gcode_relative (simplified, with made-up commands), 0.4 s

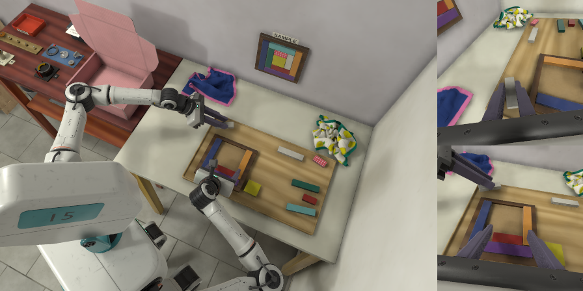R 505 8 57, 67 28 -69, 39 -92 0, 82. L 635 160 53, 57 -51 -64, -67 -74 0, 24. Base. Camera 162 -316 1131, 32 34 -89, 74 -68 0

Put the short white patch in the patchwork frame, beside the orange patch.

T1 G91 G1 X40.8 Y-57.5 Z18.5 A0.6 B-1.1 C1.5 S113.9
T2 G91 G1 X-13.9 Y-27.3 Z12.6 A0.2 B0.0 C11.5 S18.1
